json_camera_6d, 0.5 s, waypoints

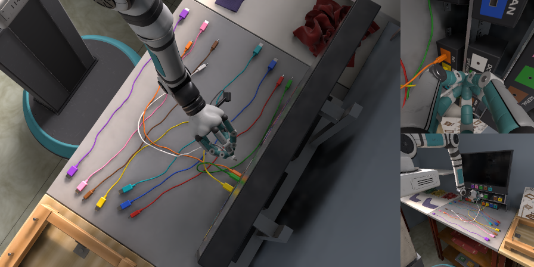R 77 51 1154, 57 76 31, -24 52 -82, 5, tips 0 -18 144, 4 -6 143, 7 5 144, -4 3 143, -14 0 146. Base. Camera 1274, 1 -22 -98
{"arm": {"position": [0.077, 0.051, 1.154], "rotation": [0.786, -0.391, -0.479, -0.244, 0.516, -0.821], "gripper": 0.005, "thumb": [0.000, -0.018, 0.144], "index": [0.004, -0.006, 0.143], "middle": [0.007, 0.005, 0.144], "ring": [-0.004, 0.003, 0.143], "little": [-0.014, 0.000, 0.146]}, "base": [0.000, 0.000, 0.000]}

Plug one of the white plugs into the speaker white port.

{"arm": {"position": [0.077, 0.053, 1.154], "rotation": [0.786, -0.391, -0.479, -0.242, 0.517, -0.821], "gripper": 0.000, "thumb": [0.000, -0.007, 0.138], "index": [-0.008, 0.003, 0.134], "middle": [-0.004, -0.006, 0.134], "ring": [0.005, -0.007, 0.133], "little": [0.008, 0.000, 0.133]}, "base": [0.000, 0.000, 0.000]}
